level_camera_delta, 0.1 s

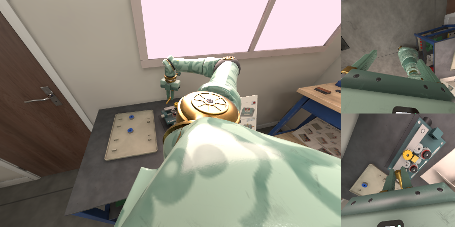R -2 423 619, 0 100 0, 92 0 -38, 17. L -495 168 -293, -1 100 0, 27 0 96, 110. Base. Head -74 42. Camera 592, 0 67 74, 100 0 0

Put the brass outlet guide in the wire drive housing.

R546500506500520500483 L500500500 B500500500
